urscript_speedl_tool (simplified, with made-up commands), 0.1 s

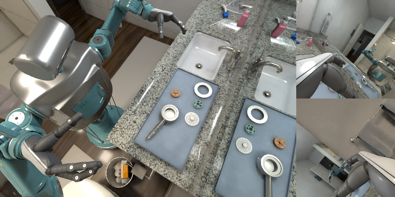R -147 325 61, 89 -9 45, 45 2 -89, 96, tips 15 -12 123, 21 106 124, 4 106 125. L 95 460 542, 38 32 -87, -90 -8 -43, 96, tips 15 12 123, 21 -106 124, 4 -106 125. Base. Camera 879, -3 90 44, 100 3 0

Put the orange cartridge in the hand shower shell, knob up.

right: speedl(in_tool([0.000, 0.000, 0.000, 0.00, 0.00, 0.00]), a=5)
right: rq_move(0)
right: set_thumb([0.000, 0.000, 0.000])
right: set_index([0.000, 0.000, 0.000])
right: set_middle([0.000, 0.000, 0.000])
left: speedl(in_tool([-0.147, -0.033, 0.291, -0.55, -0.97, 0.52]), a=5)
left: rq_move(0)
left: set_thumb([0.000, 0.000, 0.000])
left: set_index([0.000, 0.000, 0.000])
left: set_middle([0.000, 0.000, 0.000])
set_base([0.000, 0.000, 0.00])
